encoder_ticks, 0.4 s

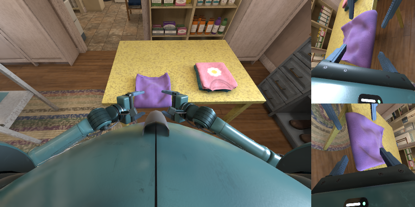R joints 8 36 -45 124 -164 42 132, 414 -41 823, 64 59 -49, 61 0 79, 95. L joints 6 42 -43 126 -163 39 134, 408 67 825, 64 -58 -49, -61 -1 -79, 95. Torso joints 365. Base. Head 0 56. Camera 100 0 1280, 56 0 -83, 0 -100 0
2143,2463,1537,3458,187,2523,3550,95,2121,2524,1555,3485,198,2495,3574,95,365,0,0,2048,2049,2686

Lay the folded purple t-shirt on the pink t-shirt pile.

2149,2444,1546,3432,198,2522,3529,90,2114,2492,1579,3462,213,2505,3534,90,365,0,0,2048,2049,2686
